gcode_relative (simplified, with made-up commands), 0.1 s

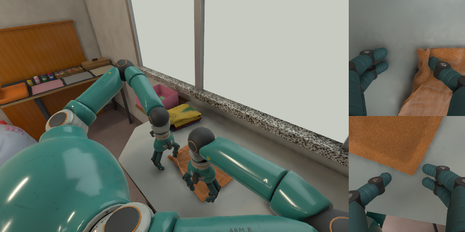R 365 -167 43, 0 0 -100, 32 -95 0, 46, tips 0 -32 145, 12 31 147, -12 31 147. L 378 38 18, 4 0 -100, 100 0 4, 60, tips 0 40 145, 12 -37 147, -12 -37 147. Base. Camera 105 -405 598, 50 66 -56, 77 -64 -8

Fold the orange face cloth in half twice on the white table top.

T1 G91 G1 X0.1 Y0.0 Z1.3 A-0.3 B0.0 C-3.2 S46.1
T2 G91 G1 X0.0 Y0.0 Z0.0 A0.0 B0.0 C0.0 S60.0
